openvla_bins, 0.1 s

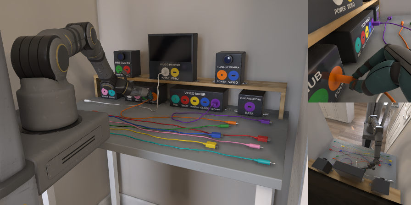R -20 -22 1231, 42 38 82, 86 10 -49, 0, tips 10 33 104, 13 48 107, 5 38 55. Base. Camera 363, -3 -96 -28

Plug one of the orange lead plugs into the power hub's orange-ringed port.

127 129 126 128 128 128 0 128 128 128 128 128 128 128 128 128 128 128 128
